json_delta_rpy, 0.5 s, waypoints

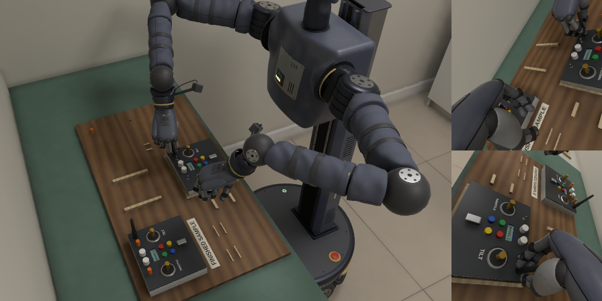R 467 -70 68, -6 -14 -99, 35 92 -15, 4, tips 9 37 124, 25 54 125, 6 57 126, -10 43 56, -22 42 51. L 456 214 139, 1 0 -100, -81 59 0, 23, tips 15 -28 125, 23 -66 126, 7 -66 125, -10 -40 66, -22 -39 60. Base. Camera 764 894 1018, -32 -64 -69, -90 44 1

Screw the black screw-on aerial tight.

{"right": {"position": {"x": 0.3, "y": 0.1, "z": 0.1}, "rotation": {"roll": -0.1, "pitch": 0.0, "yaw": -0.1}, "grip": 0.21, "thumb": {"thumb_x": 4.7, "thumb_y": -7.7, "thumb_z": 0.5}, "index": {"index_x": 0.0, "index_y": 10.2, "index_z": -0.1}, "middle": {"middle_x": 0.2, "middle_y": 7.4, "middle_z": -0.2}, "ring": {"ring_x": 0.0, "ring_y": -1.6, "ring_z": 4.1}, "little": {"little_x": 0.5, "little_y": -2.1, "little_z": 3.6}}, "left": {"position": {"x": 0.1, "y": 0.0, "z": 0.0}, "grip": 0.23, "thumb": {"thumb_x": 0.0, "thumb_y": -0.1, "thumb_z": 0.0}, "index": {"index_x": 0.0, "index_y": -0.7, "index_z": 0.1}, "middle": {"middle_x": -0.1, "middle_y": -0.9, "middle_z": 0.0}, "ring": {"ring_x": -0.1, "ring_y": 0.0, "ring_z": -0.6}, "little": {"little_x": 0.2, "little_y": 0.0, "little_z": 0.1}}}
